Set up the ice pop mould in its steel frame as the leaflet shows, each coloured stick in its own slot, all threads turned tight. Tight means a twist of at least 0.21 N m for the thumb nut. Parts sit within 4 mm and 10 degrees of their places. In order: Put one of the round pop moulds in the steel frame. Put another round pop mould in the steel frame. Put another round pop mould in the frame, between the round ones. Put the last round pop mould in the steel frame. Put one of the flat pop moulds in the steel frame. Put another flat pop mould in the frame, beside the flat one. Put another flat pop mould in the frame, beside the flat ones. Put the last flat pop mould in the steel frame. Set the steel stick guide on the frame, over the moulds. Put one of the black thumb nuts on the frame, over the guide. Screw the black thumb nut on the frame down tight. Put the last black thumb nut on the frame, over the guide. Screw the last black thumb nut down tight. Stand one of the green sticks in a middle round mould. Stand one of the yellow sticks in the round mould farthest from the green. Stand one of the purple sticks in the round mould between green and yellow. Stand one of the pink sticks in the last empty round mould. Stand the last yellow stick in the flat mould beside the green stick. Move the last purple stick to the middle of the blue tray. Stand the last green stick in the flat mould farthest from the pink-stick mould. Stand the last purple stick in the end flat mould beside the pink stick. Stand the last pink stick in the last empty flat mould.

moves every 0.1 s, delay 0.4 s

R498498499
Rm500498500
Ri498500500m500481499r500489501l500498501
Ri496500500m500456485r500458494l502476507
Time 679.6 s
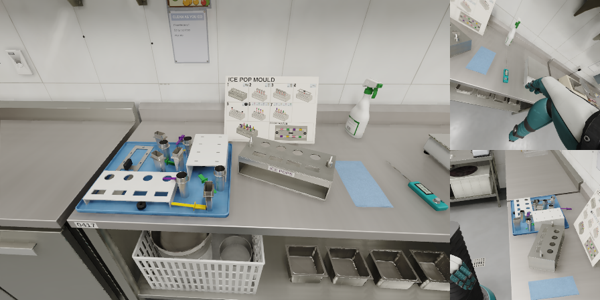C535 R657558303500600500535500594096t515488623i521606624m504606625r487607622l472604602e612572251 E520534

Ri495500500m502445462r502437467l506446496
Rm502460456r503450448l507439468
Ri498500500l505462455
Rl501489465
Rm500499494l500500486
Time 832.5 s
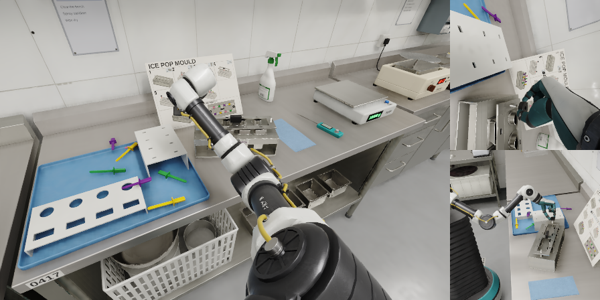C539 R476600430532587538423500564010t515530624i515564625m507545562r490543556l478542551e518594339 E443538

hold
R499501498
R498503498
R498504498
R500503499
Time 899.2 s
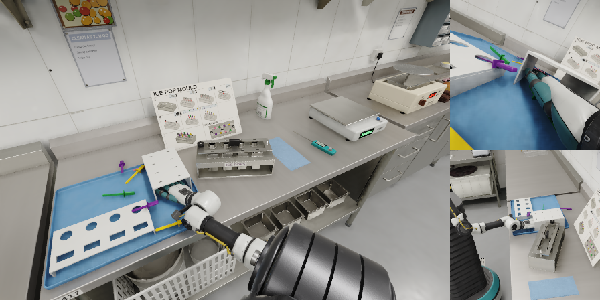C538 R444674388453587515445457572030t556604574i527643597m504654601r482645597l460623585e531628304 E443538

R510496485498500498500
R509496486498500498500m500496504
R509497485498500497500m499495505
R509497485497500497500m499497503
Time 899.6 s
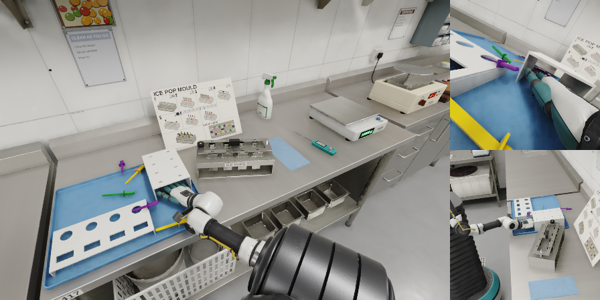C538 R447673383456589513443461573031t556604574i527643597m505655601r482645597l460623585e536627302 E443538

R510497486497500497500m499499500
R510497486
R510497486498500498500
R510496487497500497500
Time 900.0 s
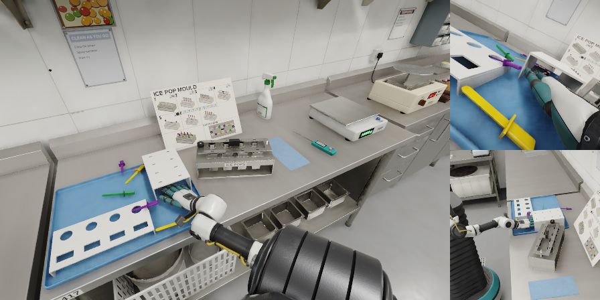C538 R451672378459590511442465574030t556604574i527643597m505653602r482645597l460623585e543626300 E443538

R510496487497500497500m500500501
R510496487498500497500
R511496487498500497500m500498502
R510496487497500498500
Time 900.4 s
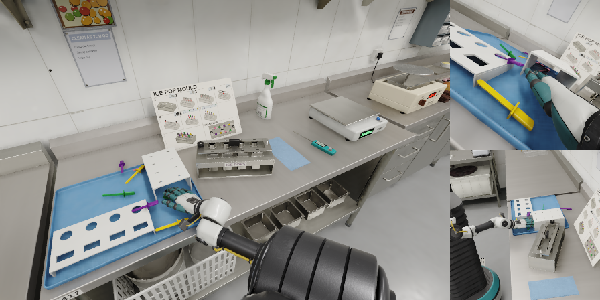C538 R456671373461592509442468575030t556604574i527643597m504653601r482645597l460623585e548625298 E443538

R510496487497500498500
R510497487498500497500m500498503
R510497487498500497500m500499502
R510496487497500497500m500498503
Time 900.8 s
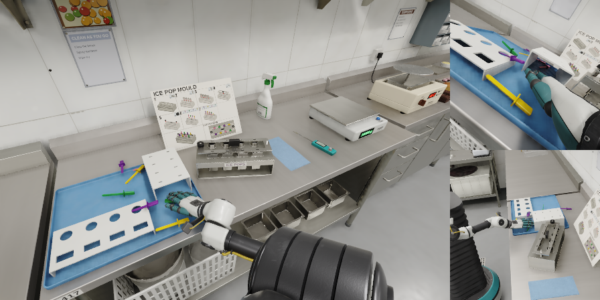C538 R461670367465593505441474576030t556604574i527643597m504653602r482645597l460623585e556621298 E443538

R510496488m499498502
R509497488498499498500
R508498489498499498500
R506498491498500498500
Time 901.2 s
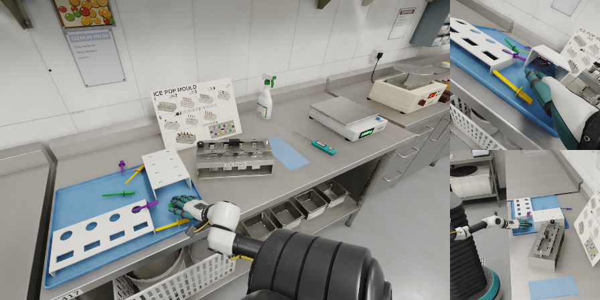C538 R466669361468595502440478577030t556604574i527643597m505653602r482645597l460623585e562618297 E443538

R504499494
R500498497
R498495500
R499492501
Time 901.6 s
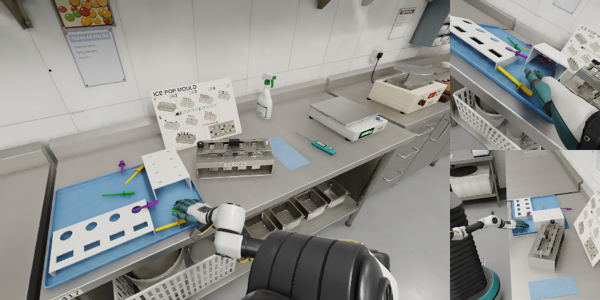C538 R469668357470596500439481577030t556604574i527643597m504653602r482645597l460623585e567613298 E443538

R505489496m501500500
R510488490m501501499
R512488487
R511490488m500501499
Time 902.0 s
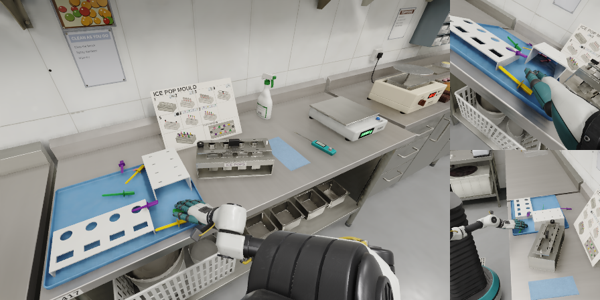C538 R470667357471596500439482577029t556604574i527643597m504652603r482645597l460623585e568612299 E443538

R506493492
hold
hold
hold
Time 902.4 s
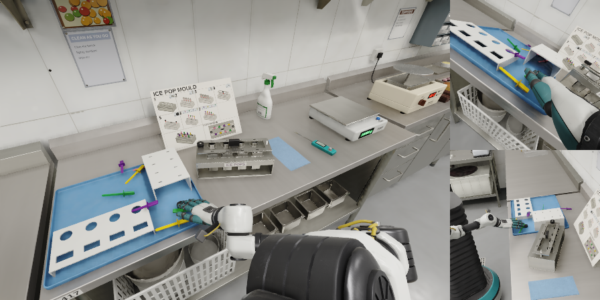C538 R475662352471596500439482577030t556604574i527643597m505653603r482645597l460623585e576600305 E443538

hold
hold
hold
R496497503499508500500
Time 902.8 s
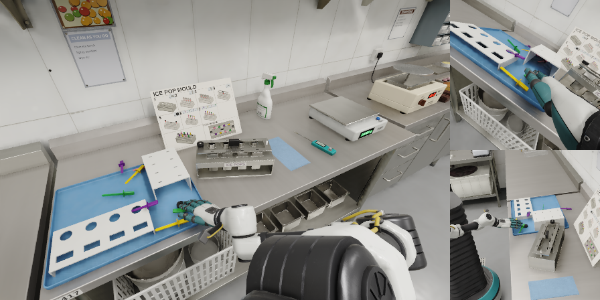C538 R476662352471596499439482577030t556604574i527643597m504653602r482645597l460623585e577598306 E443538

R493494506499517501500
R491491507498524501500
R490490508498527501500
R489490509498529501500
R489490509498529501500
R489490509498529501500
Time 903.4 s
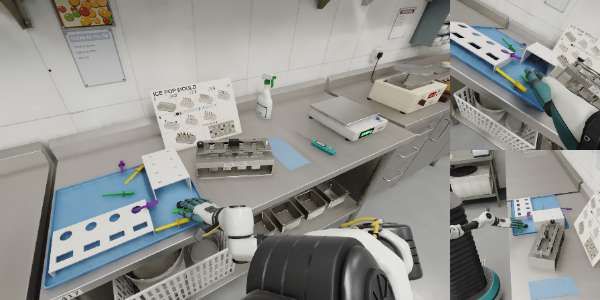C538 R474660353470595503452482586030t556604574i527643597m504653602r482645597l460623585e572608298 E443538

R490490510498529501500
R490491510498529501500
R490490510498529501500
R489490510498529501500
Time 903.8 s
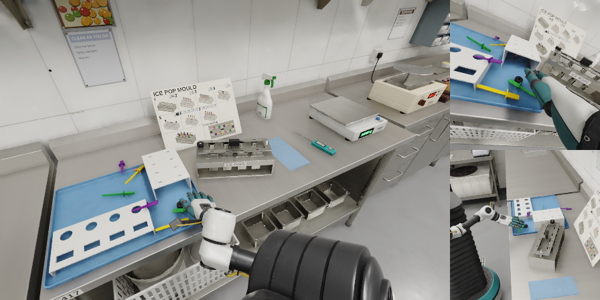C538 R471656358471595512491485599030t556604574i527643597m504653602r482645597l460623585e552627285 E443538

R489490510498528501500
R491491509498525501500
R493492507498520500500
R496495504499511500500
